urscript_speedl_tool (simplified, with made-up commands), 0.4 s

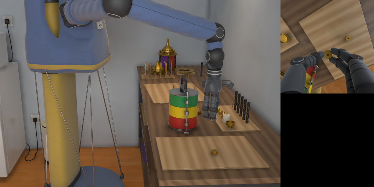R 318 538 1455, 1 100 -2, -48 -1 -88, 16, tips 0 -20 177, 15 19 178, -15 17 178. Base. Camera 677, 0 29 96, 100 0 0

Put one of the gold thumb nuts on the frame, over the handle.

speedl(in_tool([-0.163, -0.055, -0.165, 0.01, -0.01, -0.05]), a=5)
rq_move(253)
set_thumb([0.000, 0.000, 0.000])
set_index([0.000, 0.000, 0.000])
set_middle([0.000, 0.000, 0.000])
set_base([0.000, 0.000, 0.000])
